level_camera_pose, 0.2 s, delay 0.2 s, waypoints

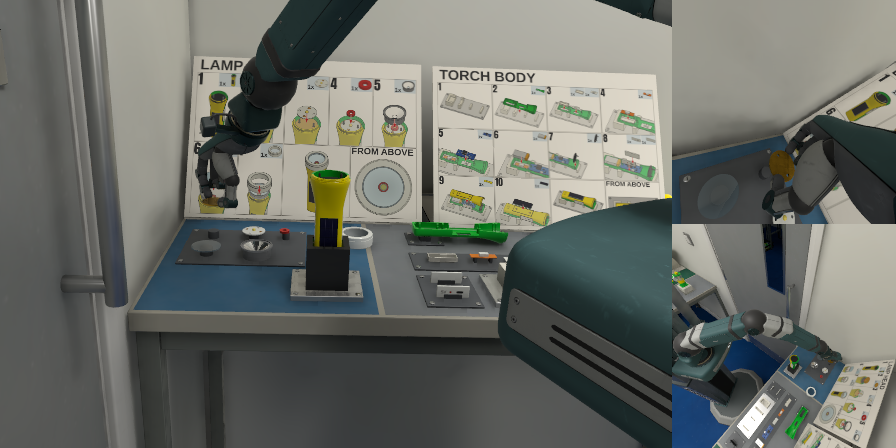R -179 312 917, -6 100 -5, -59 0 81, 22, tips 17 21 106, 17 72 107, 6 44 69. Camera 372, 1 34 94, 100 -4 0
R455578479494600495441500581022t500500500i500500500m500500500

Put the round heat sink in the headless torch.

R464564472494600495441500581021t500501500i500499500
